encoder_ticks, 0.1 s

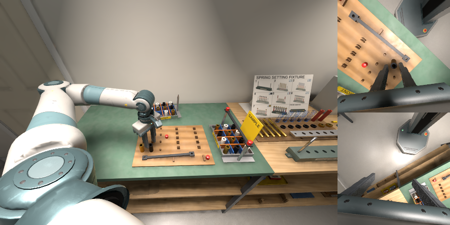R joints 123 56 -95 124 -62 98 -111, 444 -275 329, 0 0 -100, 0 100 0, 128. L joints 75 77 -81 140 -97 89 -30, 382 368 78, 0 1 -100, -100 4 0, 38. Torso joints 726. Base. Head 37 39. Camera 123 52 602, 62 47 -63, 60 -80 0
3451,2681,966,3455,1344,3165,788,128,2896,2923,1122,3635,941,3058,1708,38,726,0,0,2048,2468,2491

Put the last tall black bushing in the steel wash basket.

3451,2682,966,3455,1344,3165,788,128,2873,2920,1111,3633,912,3040,1710,38,726,0,0,2048,2468,2491
